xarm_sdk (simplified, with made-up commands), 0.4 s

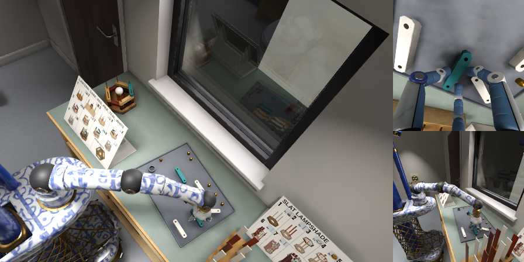R 494 -481 37, 1 0 -100, 98 -19 1, 34, tips 0 -25 146, 21 12 146, -22 12 146. Base. Camera 57 -612 1423, 47 30 -83, 71 -69 15
arm.set_servo_cartesian([493.9, -481.3, 36.7, 179.6, -0.1, 79.3])
arm.set_gripper_position(201)
arm.move_thumb(0.0, -25.4, 146.3)
arm.move_index(20.9, 12.0, 146.1)
arm.move_middle(-21.5, 12.4, 146.3)
base.move(0.0, 0.0, 0.0)

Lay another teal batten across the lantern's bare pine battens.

arm.set_servo_cartesian([493.8, -481.3, 30.6, 179.5, -0.1, 79.3])
arm.set_gripper_position(153)
arm.move_thumb(0.0, -22.2, 145.5)
arm.move_index(17.2, 10.1, 145.7)
arm.move_middle(-18.2, 10.1, 145.3)
